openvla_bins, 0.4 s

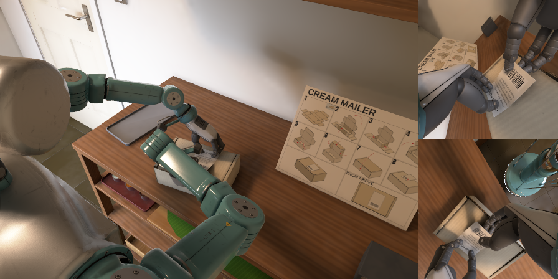R -44 83 999, 40 -20 89, -10 96 26, 17, tips 15 30 124, 21 64 125, 4 61 124. L -6 41 1068, 8 69 72, -93 -22 31, 30, tips 15 -25 124, 21 -69 126, 4 -70 125. Base. Camera 847, -3 -74 -68

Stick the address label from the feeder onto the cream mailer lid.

121 145 98 128 128 128 79 128 124 128 128 132 128 128 132 128 128 126 127 128 128 128 82 128 128 129 128 128 128 128 128 128 128 128 128
